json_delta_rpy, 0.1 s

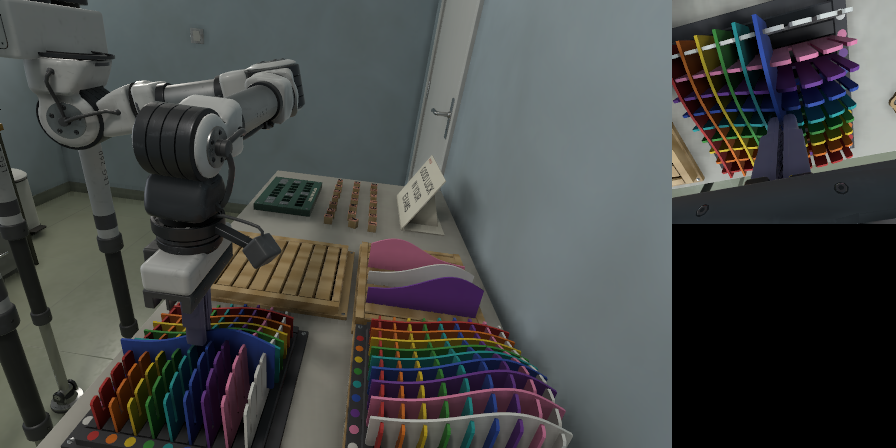R 599 -318 84, 0 0 -100, 1 -100 0, 2. Base. Camera 768 -636 397, -6 90 -43, 99 11 10

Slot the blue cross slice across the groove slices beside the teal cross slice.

{"arm": {"position": {"x": 0.2, "y": 0.0, "z": -0.8}, "grip": 0.00}}
